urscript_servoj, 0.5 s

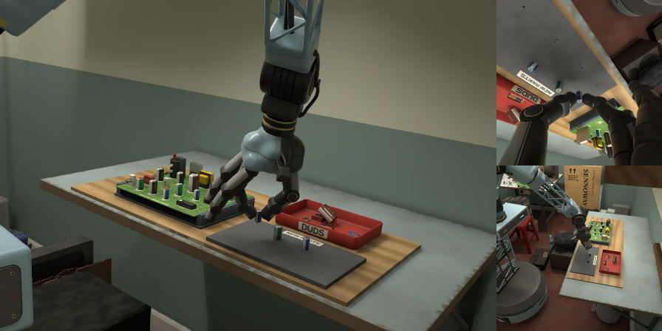R joints 34 43 44 113 -30 29 -115, 698 75 881, 12 25 -96, -78 62 6, 7, tips 0 -16 176, 30 96 176, 0 14 178, -30 97 176. Torso joints 478. Base. Camera -1 -534 1213, 71 66 -26, 69 -72 8
servoj([0.5867, 0.7474, 0.7760, 1.9671, -0.5194, 0.5112, -2.0139])
rq_move(243)
set_thumb([0.000, -0.016, 0.176])
set_index([0.030, 0.096, 0.176])
set_middle([0.000, 0.014, 0.178])
set_ring([-0.030, 0.097, 0.176])
set_torso([0.478])
set_base([0.000, 0.000, 0.0000])

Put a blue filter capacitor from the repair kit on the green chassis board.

servoj([0.4666, 0.7433, 0.7645, 1.9172, -0.5108, 0.5297, -1.9260])
rq_move(255)
set_thumb([0.000, -0.009, 0.173])
set_index([0.030, 0.095, 0.176])
set_middle([0.000, 0.001, 0.172])
set_ring([-0.030, 0.095, 0.176])
set_base([0.000, 0.000, 0.0002])
